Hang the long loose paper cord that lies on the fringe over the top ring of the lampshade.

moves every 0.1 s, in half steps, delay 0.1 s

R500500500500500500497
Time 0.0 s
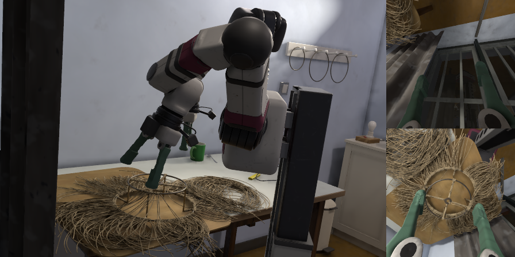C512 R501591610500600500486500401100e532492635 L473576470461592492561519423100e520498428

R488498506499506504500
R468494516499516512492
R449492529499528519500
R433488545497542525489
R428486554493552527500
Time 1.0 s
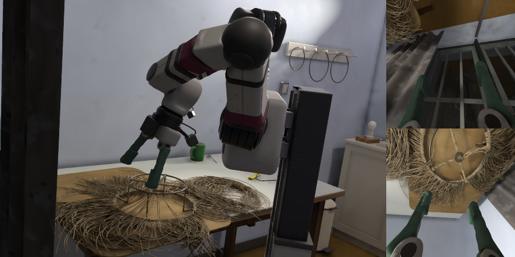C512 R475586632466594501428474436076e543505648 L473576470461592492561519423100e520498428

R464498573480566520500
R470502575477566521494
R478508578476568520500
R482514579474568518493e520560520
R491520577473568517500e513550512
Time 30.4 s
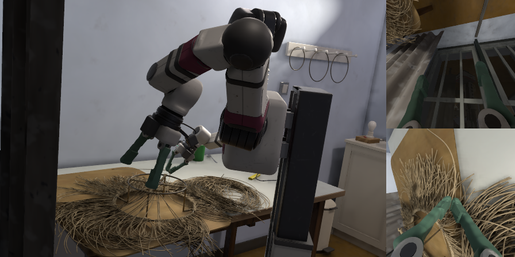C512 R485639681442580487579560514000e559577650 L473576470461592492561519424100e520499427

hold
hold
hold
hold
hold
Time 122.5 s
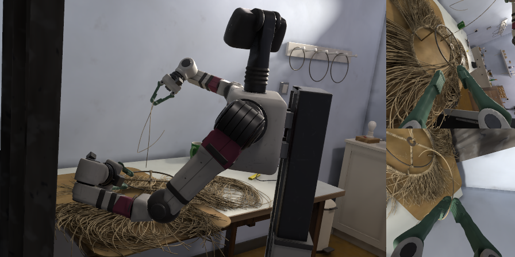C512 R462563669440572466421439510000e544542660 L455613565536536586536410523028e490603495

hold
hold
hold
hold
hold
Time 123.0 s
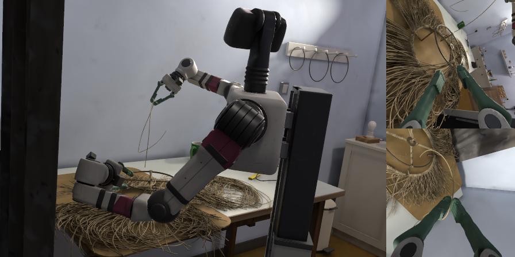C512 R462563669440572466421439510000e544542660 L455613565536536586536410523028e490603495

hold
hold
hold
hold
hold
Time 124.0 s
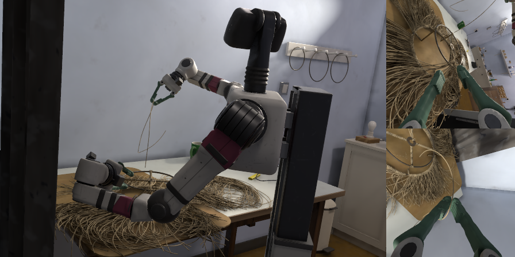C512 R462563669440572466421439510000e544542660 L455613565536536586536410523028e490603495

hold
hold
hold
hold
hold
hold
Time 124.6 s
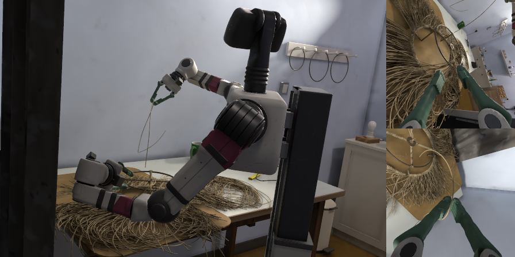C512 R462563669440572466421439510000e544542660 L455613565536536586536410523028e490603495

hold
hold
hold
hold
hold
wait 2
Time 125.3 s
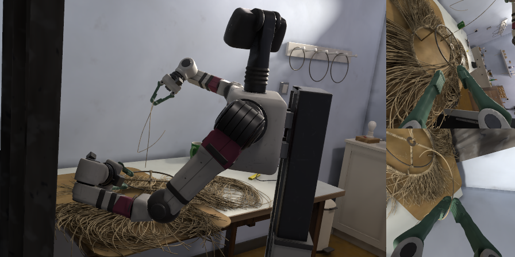C512 R462563669440572466421439510000e544542660 L455613565536536586536410523028e490603495

hold
hold
hold
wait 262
R496522492
R491548486
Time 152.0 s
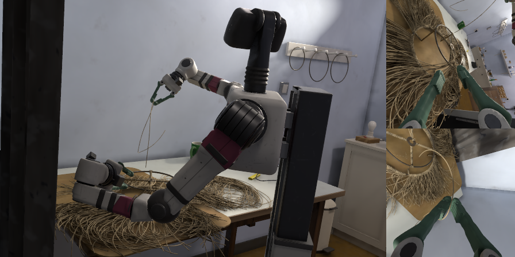C512 R462563669440572466421439510000e544542660 L455613565536536586536410523028e490603495

R487562483500502503500
R487568483
R494572491
R499572502500502503500
R499572509499502504500
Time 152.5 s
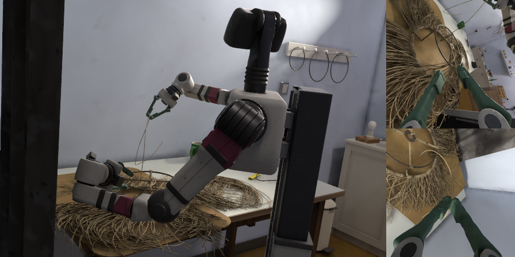C512 R459580665439572467422438510000e546551659 L455613565536536586536410523028e490603495

R498570516501500506500
R495564524504500505500
R494558532505502506500
R491554536507502508500
R493550537508500506500
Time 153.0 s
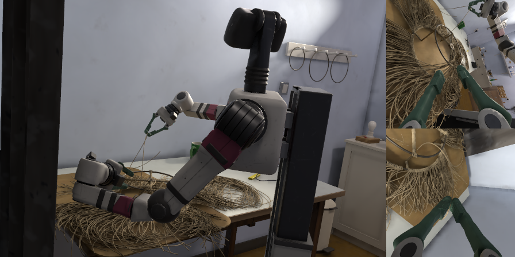C512 R458598671435569468426434510000e545564657 L455613566536536586536410523028e490603495

R492546534508500506500
R494538528506502505500
R498522516
R499506504
R500500500 L501498498
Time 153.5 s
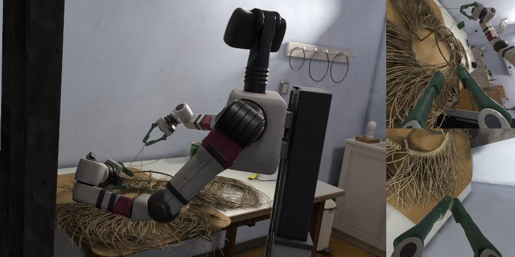C512 R456610679431567472429430507000e538571654 L455613566536536586536410523028e490603495

hold
hold
hold
hold
hold
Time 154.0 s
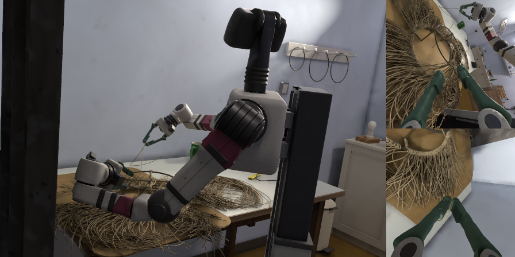C512 R456610679431567472429430507000e538571654 L456612565536536586536410523028e490603495

hold
hold
hold
hold
hold
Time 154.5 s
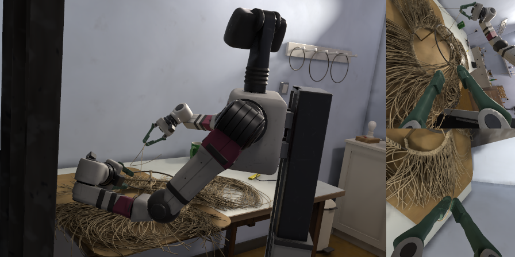C512 R456610679431567472429430507000e538571654 L456612565536536586536410523028e490603495

hold
hold
hold
hold
R500520490498496499500
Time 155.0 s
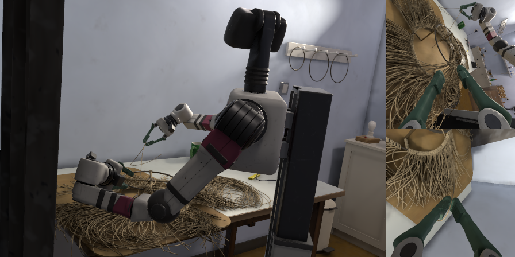C512 R456610679431567472429430507000e538571654 L456612565536536586536410523028e490603495

R499540482497494498500
R498550479495494496500
R498552479495494496500
R500548473494494498500
R501542468493494500500
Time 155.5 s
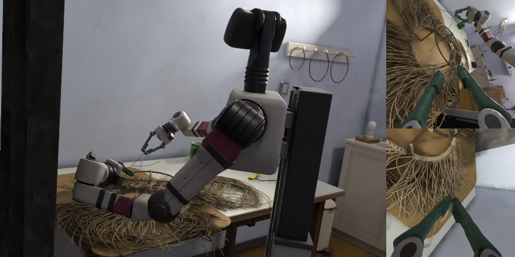C512 R456620675434568467427432506000e535577651 L455612565536536586536410523028e490603495

R505540466493494500500
R503536465494494498500
R504534468494496498500
R503528472494498501500
R502516484497498500500
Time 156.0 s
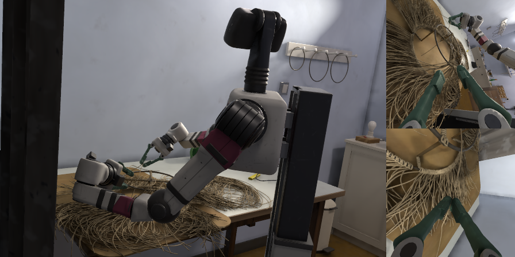C512 R457631666437566459426433506000e533583647 L456612565536536586536410523028e490603495

hold
hold
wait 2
R500500500500500500524
hold
hold
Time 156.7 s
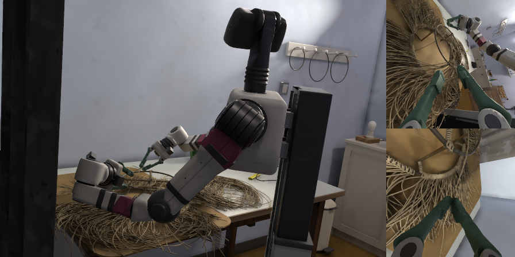C512 R457633664437565458426433507000e534585646 L456612565536536586536410523028e490603495

hold
hold
hold
hold
hold
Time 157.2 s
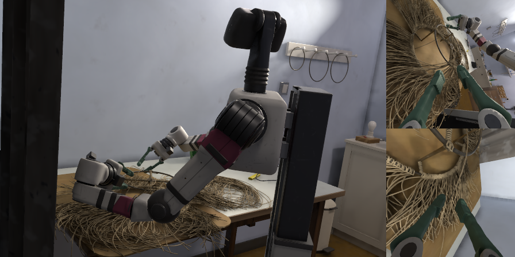C512 R457633663437565458426433507024e533585646 L456612565536536586536410523028e490603495

R502498501500500500504
R511486508
R524474515500500500507
R533468512501498498500
R540466507502494497507
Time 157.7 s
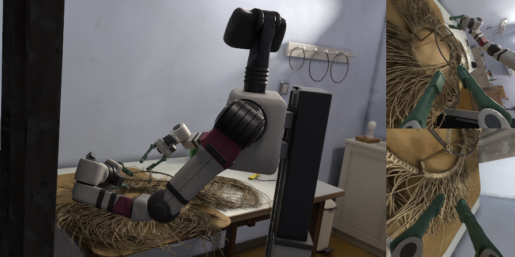C512 R460629666437565458426433506030e536583648 L455612565536536586536410523028e490603495

R540464500502490494500
R536466492502490494500
R522480494502494497500
R508494496
hold
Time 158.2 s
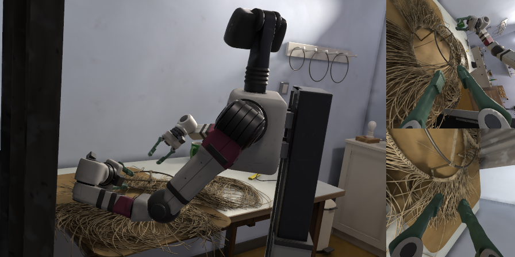C512 R469622665442569456423436500034e546577652 L456612565536536586536410523028e490603495

hold
R517500480499488494500
R534498460500476490500
R544496450501472488500
R550496445502470487500
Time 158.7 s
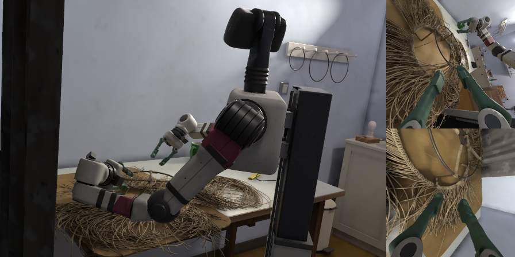C512 R474622660451571450421440491034e548576652 L455612565536536586536410523028e490603495

R551496443502468484500
R550496445501468486500
R549498444501468486500
R547498445501468486500
R537506453500476490500
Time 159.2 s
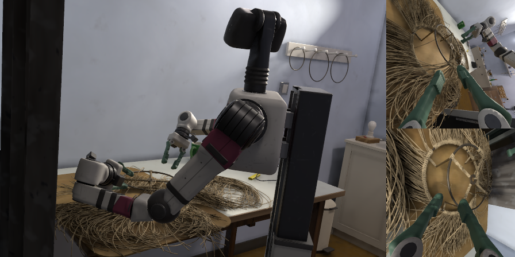C512 R487621644478578441420451466034e554572654 L456612565536536586536410523028e490603495

R521516461500484493497
R508524466
R498528472498496499496
R498530476498498499500
R495526479
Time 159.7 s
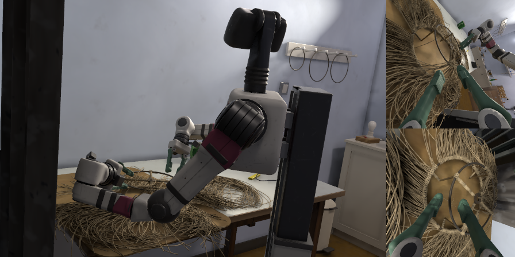C512 R491627634488578439422454458033e555576651 L456612565536536586536410523028e490603495

R497514488
hold
hold
R500500500500500500470
hold
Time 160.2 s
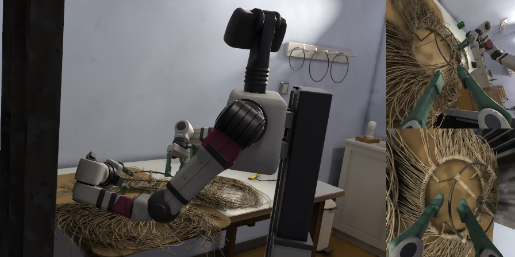C512 R491630632488578439422455458029e554580650 L456612565536536586536410523028e490603495

hold
hold
R500498500
hold
hold
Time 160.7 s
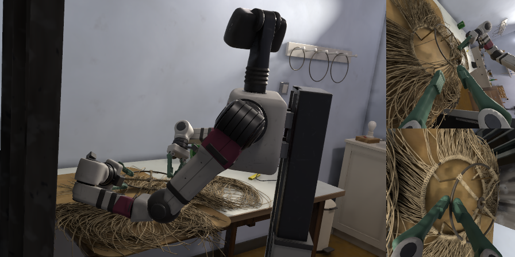C512 R491630632488578439422455457006e554580650 L456612565536536586536410523028e490603495

hold
hold
hold
hold
hold
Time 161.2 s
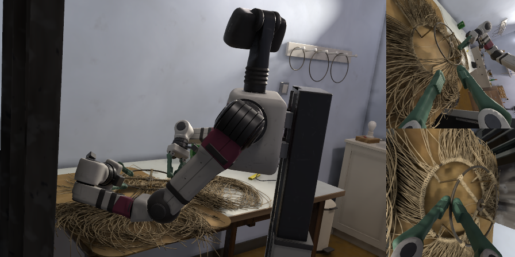C512 R491630632488578439422455458005e554580650 L455612565536536586536410523028e490603495

hold
hold
hold
hold
hold
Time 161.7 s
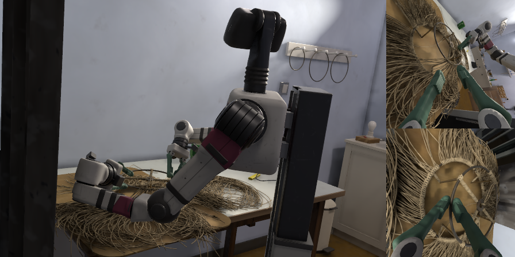C512 R491630632488578439422455458005e554580650 L455612565536536586536410523028e490603495

hold
hold
hold
hold
hold
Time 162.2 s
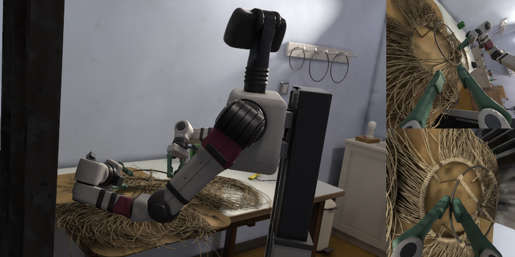C512 R491630632488578439422455458005e554580650 L455612565536536586536410523028e490603495

hold
R508498493500504500500
R515498486500506500500
R521498478498510499500
R526498474499512502500
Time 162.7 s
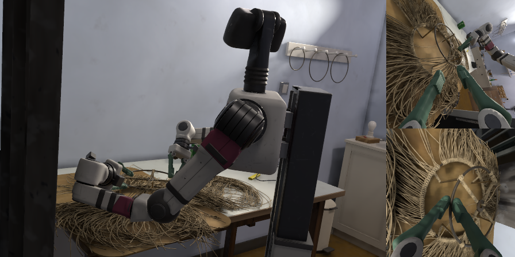C512 R492630630486579440420455460005e557579650 L455613565536536586536410523028e490603495

R528498471499512502500
R531498471497512500500
R529500474498514499500
R523498475500512500500
R517498477500508500500
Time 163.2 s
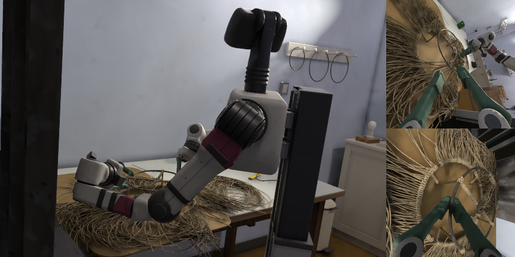C512 R500630623478578442416455470000e568573650 L456612566536536586536410523028e490603495

R490496503499496502500 L500500497
R486496512
hold
L500500500
hold
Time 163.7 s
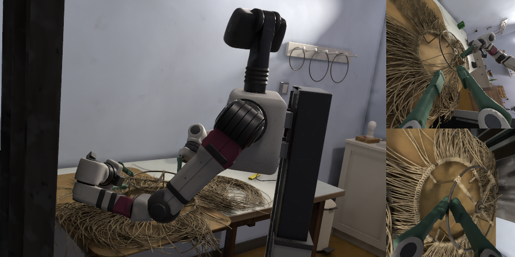C512 R500630623478578441416454470000e569573650 L456613566536536586536410523028e490603495

hold
L500500500
hold
hold
R500498500
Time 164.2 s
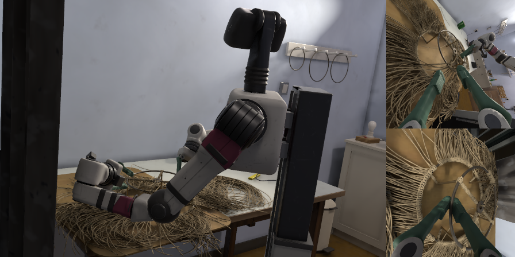C512 R499630622479578442416454470000e569573650 L456612566535536586536410523028e490603495

hold
L500500497
hold
hold
hold
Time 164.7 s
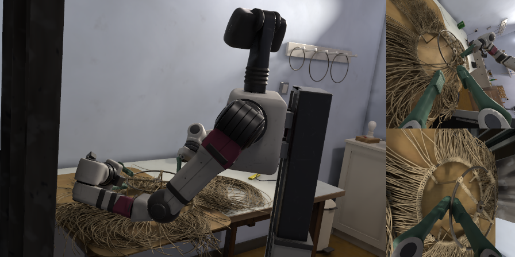C512 R499630622479578442416454470000e569573650 L456612566536536586536410523028e490603495

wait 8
R501506498
R502512497
R505514496
R505512496502498497532
R502506497
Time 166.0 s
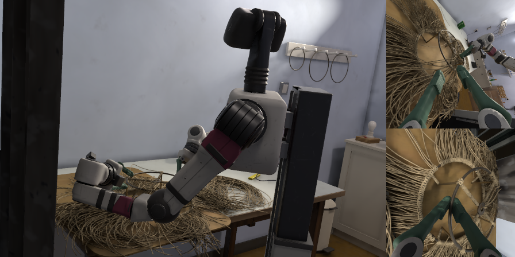C512 R500632622478578442416454470000e569575649 L455613565536536586536410523028e490603495

hold
hold
hold
hold
hold
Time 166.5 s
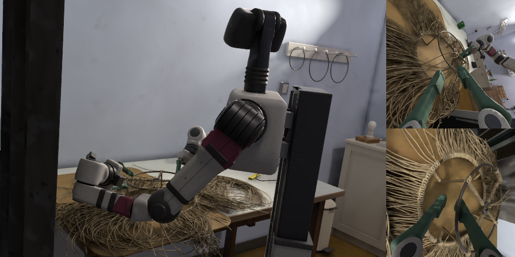C512 R500632621479578442416455469023e569576648 L455613565536536586536410523028e490603495

hold
R500498503
R502484511
R507470520
R512462528
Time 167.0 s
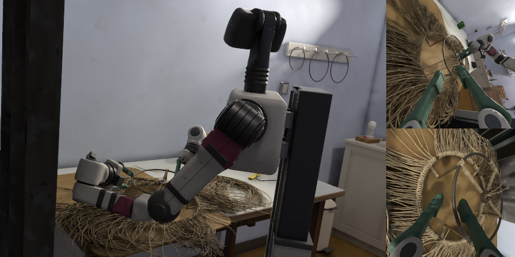C512 R500631622479578442416455470032e569574649 L455613565536536586536410523028e490603495

R512462531
R502462534
R492466539
R481470540
R476474540 L500500500
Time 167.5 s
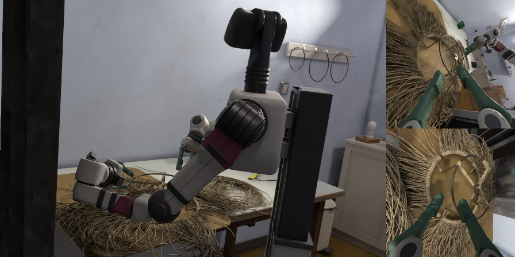C512 R501621632479579442416455470032e569559654 L456612565536536586536410523028e490603495

R484484525
hold
hold
hold
hold
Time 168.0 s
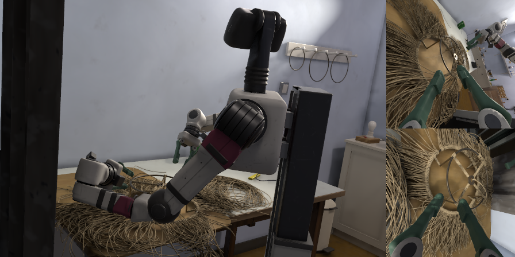C512 R498617637479578442416455470032e565558656 L456612565536536586536410523028e490603495

hold
hold
hold
hold
hold
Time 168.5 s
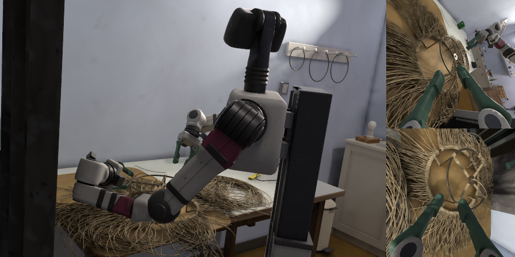C512 R498617637479578442416455470032e565558656 L456612565536536586536410523028e490603495

hold
hold
hold
R481498486510494507497
R462496470519486514496
R454494464523482519500
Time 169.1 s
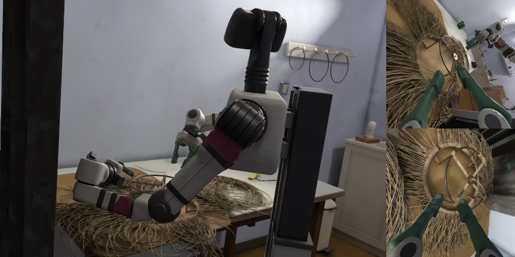C512 R495617635478580445419453464032e565559656 L456612566536536586536410523028e490603495

R453492463525482520500
R453492463525484520497
R454492464525484520496
R454492464524482518500
R454494461524482518500
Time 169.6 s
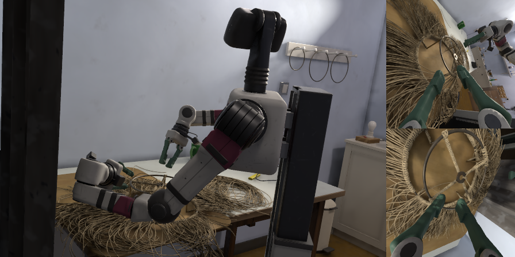C512 R482615625470587461436451440024e558564656 L456612565536536586536410523028e490603495

R453494463523482519500
R454494464523484519496
R456498465521484518500
R458504469521486515500
R466516475513492509500
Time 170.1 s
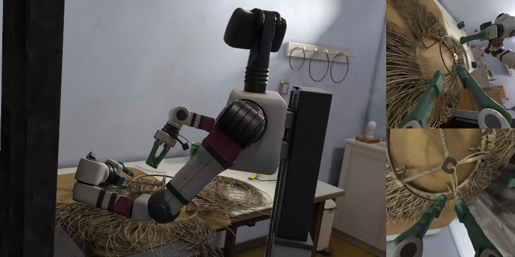C512 R469614615460588475456457421020e546578651 L456612565536536586536410523028e490603495

R475526484505496504496
R483532490
R486530492
R491518496
hold
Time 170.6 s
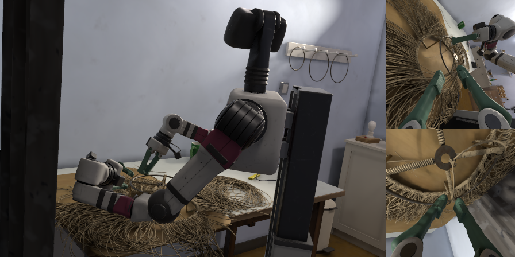C512 R463622611458588477460459418016e540590643 L456612566536536586536410523028e490603495

R501500498
R503500500500500500484
hold
hold
hold
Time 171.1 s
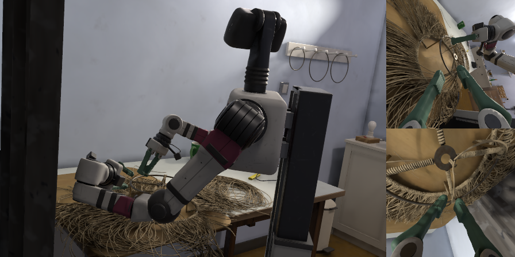C512 R463622611458588477460459418016e540591642 L456612565536536586536410523028e490603495

hold
hold
hold
hold
hold
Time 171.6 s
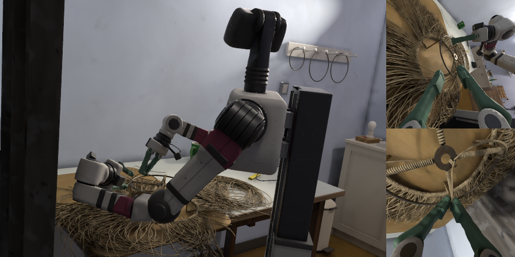C512 R463622611458588477460459418000e540591642 L456612565536536586536410523028e490603495

hold
hold
hold
hold
hold
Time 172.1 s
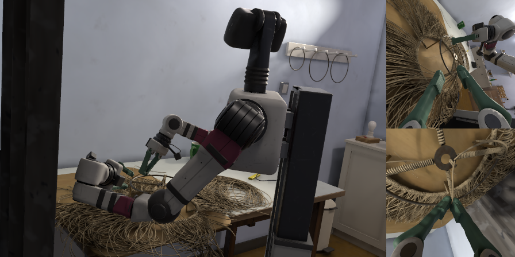C512 R463622611458588477460459418000e540591642 L456612565536536586536410523028e490603495

hold
hold
hold
hold
hold
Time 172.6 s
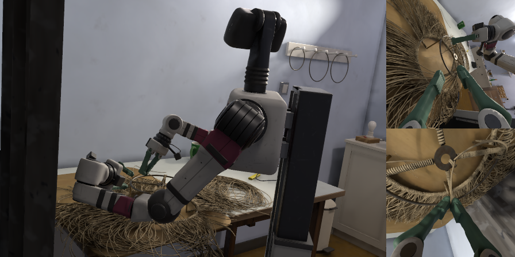C512 R463622611458588477460459418000e540591642 L456612565536536586536410523028e490603495

hold
hold
hold
hold
hold
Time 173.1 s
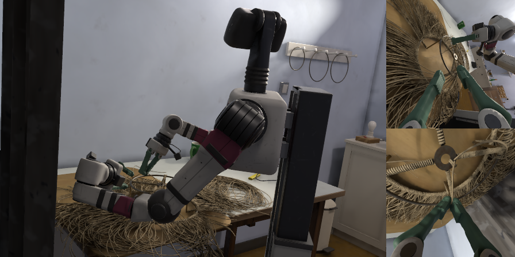C512 R463622611458588477460459418000e540591642 L456612565536536586536410523028e490603495

hold
hold
hold
hold
hold
hold
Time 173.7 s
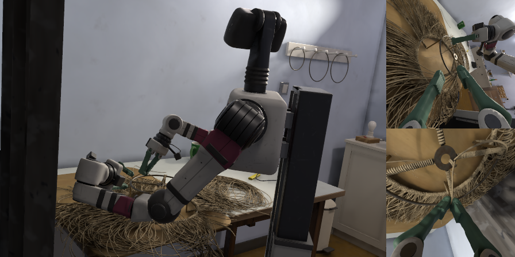C512 R463622611458588477460459418000e540591642 L456612565536536586536410523028e490603495

hold
hold
hold
hold
hold
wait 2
